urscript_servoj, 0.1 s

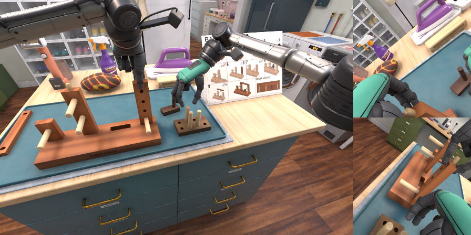R joints 102 22 -94 48 135 -86 -75, 579 -78 116, -10 2 -99, -21 98 4, 31, tips 15 24 124, 24 70 125, 6 70 125, -10 40 66, -22 40 60. L joints 110 31 -86 95 66 -90 74, 569 72 199, 0 -1 -100, -98 -21 0, 14, tips 14 -31 124, 23 -60 125, 5 -60 125, -10 -43 56, -22 -42 51. Torso joints 243. Base. Head -4 33. Camera 144 -6 416, 76 -6 -65, -7 -100 1
servoj([1.7849, 0.3781, -1.6490, 0.8443, 2.3512, -1.4952, -1.3061]) # right
rq_move(173) # right
set_thumb([0.015, 0.024, 0.124]) # right
set_index([0.024, 0.070, 0.125]) # right
set_middle([0.006, 0.070, 0.125]) # right
set_ring([-0.010, 0.040, 0.066]) # right
set_little([-0.022, 0.040, 0.060]) # right
servoj([1.9215, 0.5465, -1.4988, 1.6646, 1.1594, -1.5711, 1.2978]) # left
rq_move(217) # left
set_thumb([0.014, -0.031, 0.124]) # left
set_index([0.023, -0.060, 0.125]) # left
set_middle([0.005, -0.060, 0.125]) # left
set_ring([-0.010, -0.043, 0.056]) # left
set_little([-0.022, -0.042, 0.051]) # left
set_torso([0.243])
set_base([0.000, 0.000, 0.0000])
set_head([-0.0672, 0.5771])

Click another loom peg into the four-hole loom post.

servoj([1.7860, 0.3814, -1.6484, 0.8500, 2.3499, -1.4918, -1.3050]) # right
rq_move(174) # right
set_index([0.024, 0.069, 0.125]) # right
set_middle([0.006, 0.069, 0.125]) # right
set_ring([-0.010, 0.040, 0.065]) # right
set_little([-0.022, 0.040, 0.059]) # right
servoj([1.9197, 0.5476, -1.4997, 1.6648, 1.1588, -1.5685, 1.2971]) # left
rq_move(254) # left
set_thumb([0.016, -0.053, 0.116]) # left
set_index([0.021, -0.048, 0.121]) # left
set_middle([0.005, -0.050, 0.121]) # left
set_ring([-0.011, -0.043, 0.055]) # left
set_little([-0.021, -0.041, 0.052]) # left
set_base([0.000, 0.000, 0.0001])
